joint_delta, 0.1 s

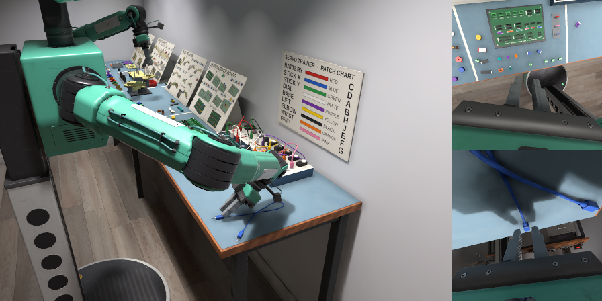R joints 73 61 -102 95 -67 95 -135, 409 -371 28, -68 18 -71, -26 -97 0, 19. L joints 121 88 -96 126 -70 95 -157, 410 395 344, 13 -21 -97, -33 -93 16, 19. Torso joints 693. Base. Camera 27 -1152 669, 40 80 -44, 90 -44 0

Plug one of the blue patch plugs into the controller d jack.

R491499490502494481501500 L499500499500499498499500 T501 B500500500
